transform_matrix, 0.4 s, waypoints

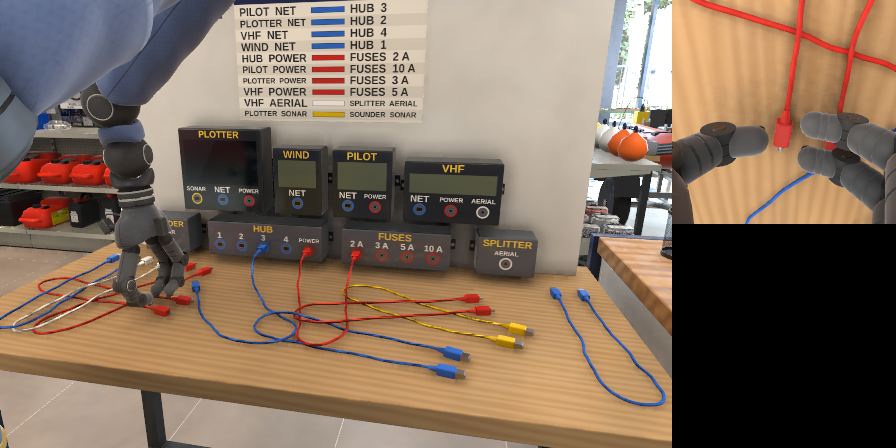R 607 5 30, -2 -10 -99, 100 -4 -2, 24, tips 0 -24 159, 15 22 160, -15 22 160. Base. Camera -103 -538 413, 93 26 -28, 27 -96 0
matrix: 0.039 0.999 -0.020 0.607 0.994 -0.041 -0.100 0.005 -0.101 -0.016 -0.995 0.030; gripper: 0.024; thumb: 0.000 -0.024 0.159; index: 0.015 0.022 0.160; middle: -0.015 0.022 0.160
base: 0.000 0.000 0.000

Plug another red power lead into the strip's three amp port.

matrix: 0.036 0.999 -0.017 0.598 0.994 -0.038 -0.098 0.005 -0.099 -0.014 -0.995 0.012; middle: -0.015 0.023 0.160
